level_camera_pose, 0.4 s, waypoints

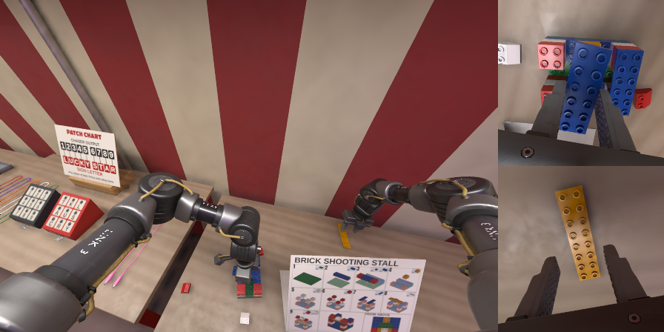R 485 756 418, 0 100 0, 99 0 -17, 46. L -12 697 218, 0 100 1, 15 -1 99, 31. Base. Head -6 40. Camera 825, 0 64 76, 100 0 0
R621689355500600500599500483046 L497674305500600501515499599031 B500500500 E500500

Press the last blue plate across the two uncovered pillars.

L500680295500600500498500600000
